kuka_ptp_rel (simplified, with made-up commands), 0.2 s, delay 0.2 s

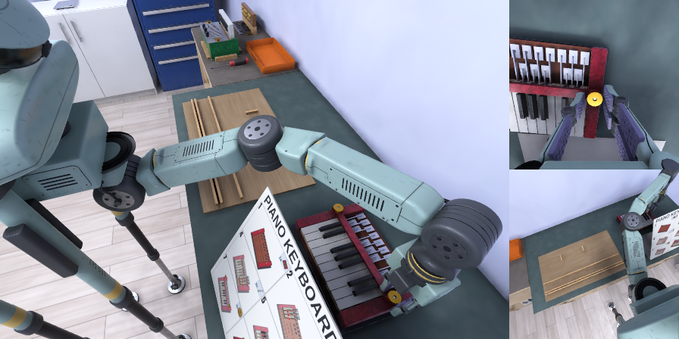R joints 9 107 91 57 75 98 -73, 729 -404 74, 0 0 -100, 10 -100 0, 31. Torso joints 590. Base. Camera 436 -501 641, 16 66 -73, 96 -28 -4

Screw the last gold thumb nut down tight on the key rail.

PTP_REL {A1 0.00, A2 0.75, A3 1.46, A4 0.10, A5 -1.38, A6 -0.85, A7 -22.31}
